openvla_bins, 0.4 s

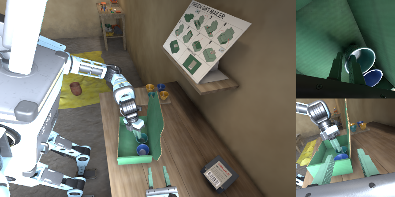R 37 294 587, -12 -59 80, 99 -4 12, 50. L -59 212 829, 18 83 52, 78 21 -60, 14. Base. Camera 1553, 6 -72 -69

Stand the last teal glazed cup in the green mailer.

128 128 128 128 128 128 115 127 117 119 128 128 128 32 128 128 128
